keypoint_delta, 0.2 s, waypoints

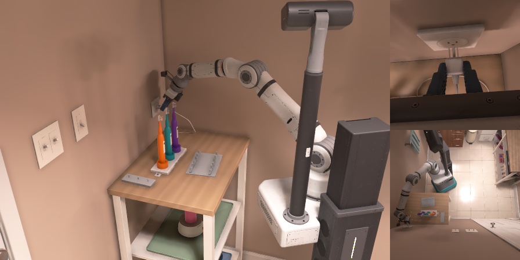R -165 707 1711, -51 84 18, 34 0 94, 25. Base. Camera 884, -1 44 90, 100 2 0

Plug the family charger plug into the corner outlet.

R494500501508500522492500479
